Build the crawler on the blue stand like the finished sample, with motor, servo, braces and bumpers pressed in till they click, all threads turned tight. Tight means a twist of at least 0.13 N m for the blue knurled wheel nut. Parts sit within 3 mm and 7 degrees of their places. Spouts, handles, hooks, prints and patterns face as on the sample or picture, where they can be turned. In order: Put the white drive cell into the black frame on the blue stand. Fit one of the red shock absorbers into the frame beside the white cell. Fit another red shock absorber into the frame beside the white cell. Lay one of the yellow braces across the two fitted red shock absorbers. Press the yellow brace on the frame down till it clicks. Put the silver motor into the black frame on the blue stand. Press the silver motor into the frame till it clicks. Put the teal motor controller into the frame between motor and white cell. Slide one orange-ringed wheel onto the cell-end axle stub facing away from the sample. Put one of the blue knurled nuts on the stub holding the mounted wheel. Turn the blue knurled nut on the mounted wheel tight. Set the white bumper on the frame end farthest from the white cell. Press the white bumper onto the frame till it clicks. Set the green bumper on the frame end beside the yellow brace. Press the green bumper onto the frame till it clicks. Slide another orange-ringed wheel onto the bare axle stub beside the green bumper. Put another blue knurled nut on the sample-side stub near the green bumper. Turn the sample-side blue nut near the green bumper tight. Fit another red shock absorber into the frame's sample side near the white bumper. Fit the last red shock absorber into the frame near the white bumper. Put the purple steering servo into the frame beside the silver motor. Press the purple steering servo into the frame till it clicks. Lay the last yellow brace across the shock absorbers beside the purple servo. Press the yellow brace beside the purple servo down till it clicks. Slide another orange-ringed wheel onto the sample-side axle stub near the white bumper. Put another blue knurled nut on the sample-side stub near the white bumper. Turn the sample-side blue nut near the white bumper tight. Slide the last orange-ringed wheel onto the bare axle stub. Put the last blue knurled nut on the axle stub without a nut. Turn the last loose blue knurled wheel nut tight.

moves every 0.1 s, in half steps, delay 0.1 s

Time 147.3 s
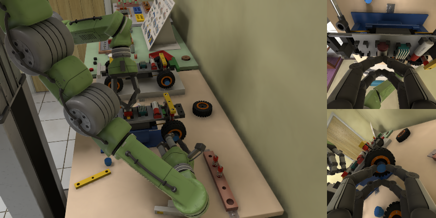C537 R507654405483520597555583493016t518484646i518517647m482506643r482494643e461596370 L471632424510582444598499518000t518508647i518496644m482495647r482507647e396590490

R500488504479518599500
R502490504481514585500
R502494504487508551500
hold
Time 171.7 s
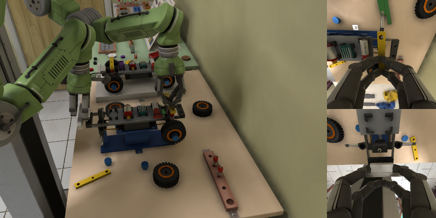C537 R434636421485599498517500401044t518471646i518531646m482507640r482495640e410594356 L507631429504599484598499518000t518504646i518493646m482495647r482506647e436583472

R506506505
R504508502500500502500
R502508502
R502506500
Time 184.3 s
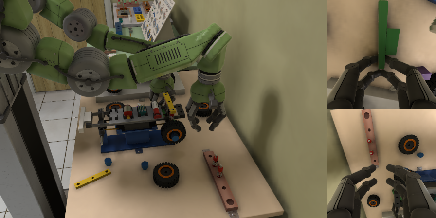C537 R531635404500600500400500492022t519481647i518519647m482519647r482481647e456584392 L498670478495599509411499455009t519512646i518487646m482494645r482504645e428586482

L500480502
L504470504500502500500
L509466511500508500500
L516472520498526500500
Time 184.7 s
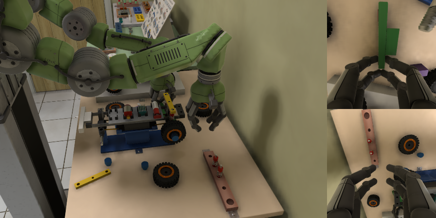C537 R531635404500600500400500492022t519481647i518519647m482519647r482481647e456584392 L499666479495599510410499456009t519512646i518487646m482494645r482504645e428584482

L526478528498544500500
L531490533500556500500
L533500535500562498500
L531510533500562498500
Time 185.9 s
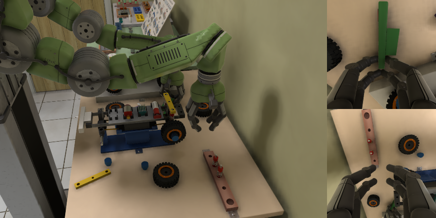C537 R531634404500600500400500492022t519481647i518519647m482519647r482481647e456584392 L511670491503599510405500531011t519513646i518486646m482494646r482505646e434588484

Lt500502499i500498499m500499499r500502499
Lt500502499i500498499m500498499r500502499
Lt500502500i500498500
Lt500502500m500498500
Rt500503500i500496500m500497500r500503500 L498496500t500501501i500500501m500494501r500507501
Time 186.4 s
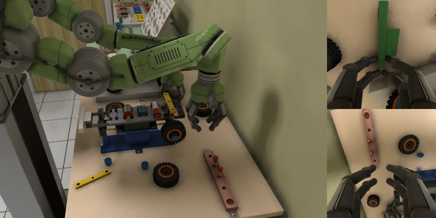C537 R531635404500600500400500492022t519481647i518519647m482519647r482481647e456584392 L511670491503599510405500531017t519516646i518483646m482491645r482508645e434588484

R496494502t500505500i500494500m500494500r500505500 L498484498t500499500m500494501r500508501
R492486503t500505500r500505500 L496468496500502500500t500502500i500499500m500492501r500510501
R479480508t500505500i500494500m500494500r500505500 L493452487500512500500t500507500i500493500m500489501r500512501
R460476517502500500500t500505500i500494500m500494500r500505500 L488442481500526500500t500513500i500487500m500485500r500515500
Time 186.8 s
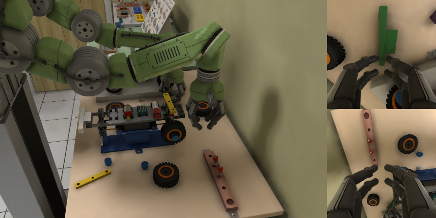C537 R529632405500600500400500492011t519486647i518513647m482513647r482486647e454584392 L510664490503599510406500534021t519519646i518482646m482483646r482518646e432587484

R427476530508498503500t500505500i500494500m500494500r500505500 L486450479498550500500t500517500i500483500m500482500r500518500
R398478541514496503500t500505500i500494500m500494500r500506500 L488466481496574502500t500514500i500486500m500485500r500515500
R381482550520494504500t500505500i500494500m500494500r500506500 L487474483498586500500t500508500i500491500
R377488551524492504500t500505500r500506500 L489478483498588498500
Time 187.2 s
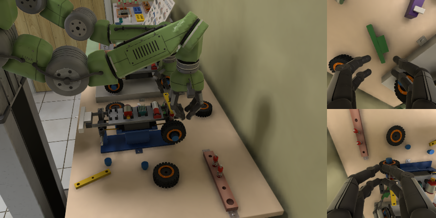C537 R510628414499600509401500490000t519492647i518507647m482507647r482492647e438583390 L508656485507600505433501574054t519536646i518465647m482465647r482535647e426586484

R377496551524492506500t500508496i500487494m500488494r500512495 L489480483498588496500
R377500551524492506500t500513494i500481490m500481491r500518491 L490482481500586496500
R379504554522494506500t500505498i500493497m500493497r500506497 L490488479503584494500
R383510550520494504500 L490496479503578492500
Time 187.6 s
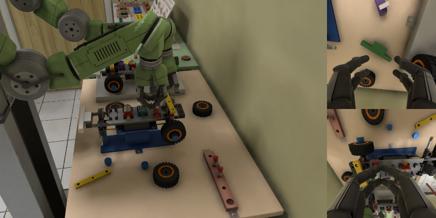C537 R485627425496597525401500485000t519494647i518505647m482505647r482494647e417583383 L506652481512599499490502599056t519536646i518464647m482464647r482537647e421587484

R410514536514496503500t500504498i500494497 L491506483503566492500
R442516523t500504498i500494497m500494497 L493516487503550494500
R471516513m500495497r500505497 L499518494500532496500
R487514507i500494497 L500516498500516498500
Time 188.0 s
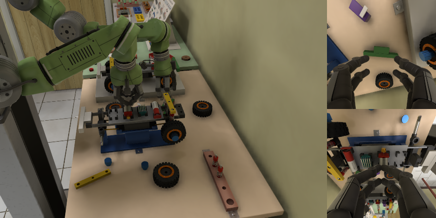C537 R471630431495595530401500483000t519494647i518506647m482505647r482493647e407583377 L505655478515599495528500596056t519536646i518464647m482464647r482537647e419589484

R496512504t500503498 L500510500
R498514500
R498514498i500495497 L498500500500500500500
R498514498
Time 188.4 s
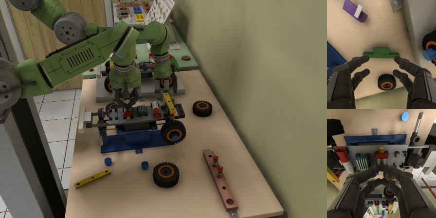C537 R471632432494595531401500483000t519494646i518506646m482505646r482493646e407584377 L505656478516599495531500595056t519536646i518464647m482464647r482537647e418590484

R498518498i500495498
R498522498r500505498
Rt500503499
Rt500503499
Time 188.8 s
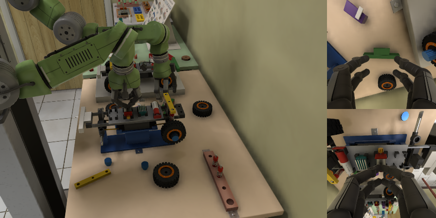C537 R470633432495595530401500483000t519493646i518505644m482505646r482493646e407584376 L505656478516599495531500595056t519536646i518464647m482464647r482537647e418590484

Rt500506497i500492498m500491496r500509496
Ri500491498
hold
Rt500506498m500491496
Rt500507498 L504500500
Ri500490498m500490496r500510496e504542504 L508502499
hold
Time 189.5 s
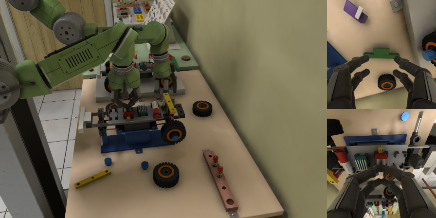C537 R470633432495595530401500483000t519494646i518505644m482505646r482493646e407584376 L505656478516599495531500595056t519536646i518464647m482464647r482537647e419590484

R500520498i500489498
hold
hold
L504506500
L504516500
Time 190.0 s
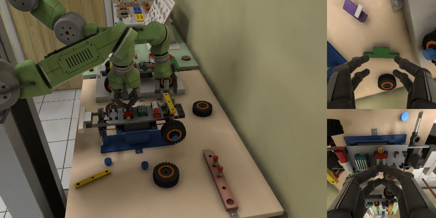C537 R470633432495595530401500483000t519494647i518505645m482505647r482493646e407584376 L505656478516599495531500595056t519536646i518464647m482464647r482537647e419590484

L504528498500500502500
L504538498
L506542499
L504542498
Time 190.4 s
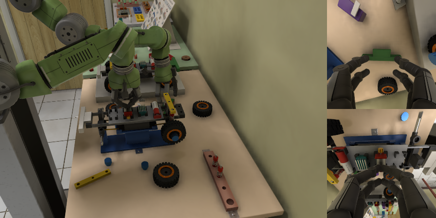C537 R470633432495595530401500483000t519494647i518505645m482505647r482493646e407584376 L506663478515599495531500595056t519536646i518464647m482464647r482537647e421592484

L504532498
L504520500t500497500i500503500m500503500r500497500
L502512500t500492500i500508500m500508500r500492500
Lt500488500i500512500m500512500r500488500
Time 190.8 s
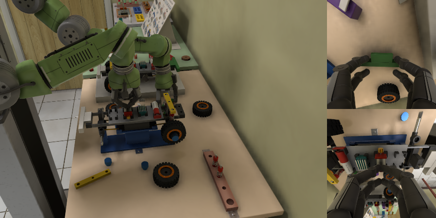C537 R470633432495595530401500483000t519494647i518505645m482505647r482493646e407584376 L506669478515599495531500595054t519535646i518465647m482464647r482536647e421593484

Lt500489500i500511500m500512500r500488500
Lt500496499i500509498m500507498r500493498
Lt500488496i500523493m500516494r500484494
Lt500479492i500535486m500525489r500475489
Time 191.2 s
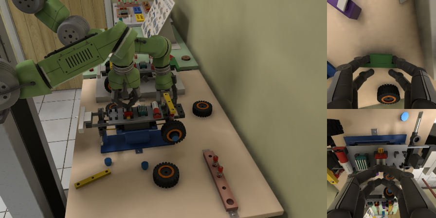C537 R470633432495595530401500483000t519494647i518505645m482505647r482493646e407584376 L506669478515599495531500595046t519530647i518468647m482477646r482523646e421593484

L504502500t500477492
Lt500473491i500537486m500517493r500482493
Lt500473491m500509497r500491497
hold
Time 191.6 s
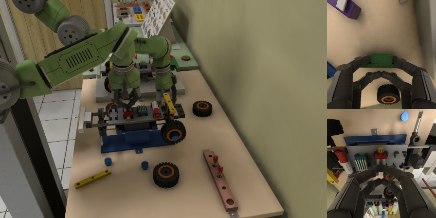C537 R470633432495595530401500483000t519494647i518505645m482505647r482493646e407584376 L506669478515599495531500595043t519529646i518470646m482494639r482506640e422593484

hold
hold
L502486498
L504470498
L515446493500496502500
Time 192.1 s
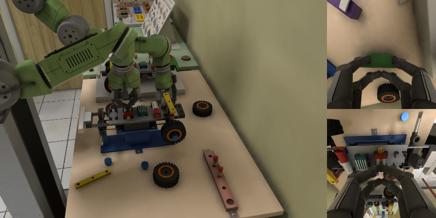C537 R470633432495595530401500483000t519494647i518505645m482505647r482493646e407584376 L506665478515599495531500595043t519529646i518470647m482494640r482506640e421592484

L525430484500492502500
L551422470500484502500
L572426454500476502500
Rt500508497 L582436437500470502500
